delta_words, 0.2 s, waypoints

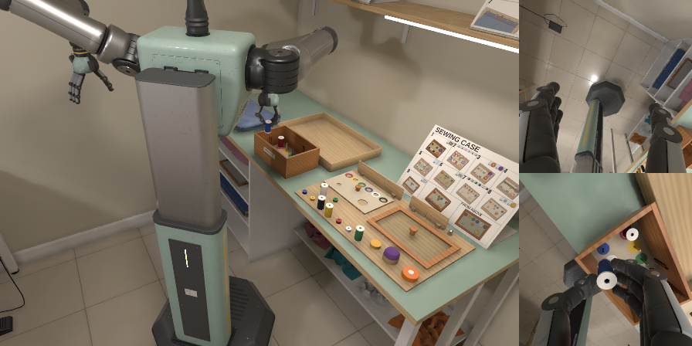R 54 742 1515, 2 100 0, 100 -2 3, 23, tips 0 -20 144, 23 16 146, 0 21 147, -23 16 146. L -639 548 1344, 0 100 0, 65 -1 76, 126, tips 0 76 145, 23 -74 147, 0 -74 147, -23 -74 147. Base. Camera 917, 1 56 83, 100 -2 0

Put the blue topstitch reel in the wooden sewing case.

R left 5 down 5 away 7 tipaway 0 close 15t500503499i500500500m500494498r500500500 L right 1 up 1 near 1 tipaway 0 B500500501
